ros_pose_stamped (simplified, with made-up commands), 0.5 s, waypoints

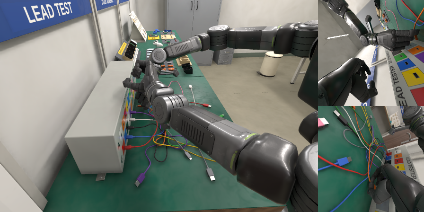R 618 -280 14, 42 -2 -91, 0 100 -2, 0, tips 18 45 107, 19 57 108, 7 44 68, -10 41 60, -22 40 55. L 656 -186 207, 89 -46 2, 45 86 -22, 10, tips 18 -29 106, 17 -65 108, 6 -43 74, -10 -41 66, -22 -39 60. Base. Camera 572 330 431, -3 -83 -56, -100 5 -2
right_pose: {position: {x: 0.6184, y: -0.2799, z: 0.0139}, orientation: {x: 0.000, y: 0.977, z: -0.009, w: 0.214}}
right_gripper: {position: 0.0000}
right_thumb: {thumb_x: 0.0177, thumb_y: 0.0449, thumb_z: 0.1074}
right_index: {index_x: 0.0186, index_y: 0.0573, index_z: 0.1084}
right_middle: {middle_x: 0.0066, middle_y: 0.0440, middle_z: 0.0676}
right_ring: {ring_x: -0.0102, ring_y: 0.0412, ring_z: 0.0601}
right_little: {little_x: -0.0218, little_y: 0.0403, little_z: 0.0549}
left_pose: {position: {x: 0.6562, y: -0.1858, z: 0.2069}, orientation: {x: 0.089, y: 0.696, z: -0.246, w: 0.669}}
left_gripper: {position: 0.0096}
left_thumb: {thumb_x: 0.0178, thumb_y: -0.0294, thumb_z: 0.1061}
left_index: {index_x: 0.0175, index_y: -0.0650, index_z: 0.1079}
left_middle: {middle_x: 0.0059, middle_y: -0.0430, middle_z: 0.0741}
left_ring: {ring_x: -0.0099, ring_y: -0.0406, ring_z: 0.0658}
left_little: {little_x: -0.0216, little_y: -0.0392, little_z: 0.0596}
base: {forward: 0.0000, left: 0.0000, turn_left: 0.000}

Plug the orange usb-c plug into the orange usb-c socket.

right_pose: {position: {x: 0.6180, y: -0.2759, z: -0.0003}, orientation: {x: 0.006, y: 0.978, z: -0.003, w: 0.207}}
right_thumb: {thumb_x: 0.0176, thumb_y: 0.0489, thumb_z: 0.1045}
right_index: {index_x: 0.0185, index_y: 0.0532, index_z: 0.1064}
right_middle: {middle_x: 0.0066, middle_y: 0.0441, middle_z: 0.0677}
right_ring: {ring_x: -0.0103, ring_y: 0.0411, ring_z: 0.0600}
right_little: {little_x: -0.0214, little_y: 0.0404, little_z: 0.0551}
left_pose: {position: {x: 0.6563, y: -0.1858, z: 0.2069}, orientation: {x: 0.089, y: 0.696, z: -0.246, w: 0.669}}
left_gripper: {position: 0.0094}
left_thumb: {thumb_x: 0.0179, thumb_y: -0.0285, thumb_z: 0.1066}
left_index: {index_x: 0.0174, index_y: -0.0641, index_z: 0.1074}
left_middle: {middle_x: 0.0058, middle_y: -0.0432, middle_z: 0.0744}
left_ring: {ring_x: -0.0100, ring_y: -0.0406, ring_z: 0.0659}
left_little: {little_x: -0.0214, little_y: -0.0393, little_z: 0.0596}
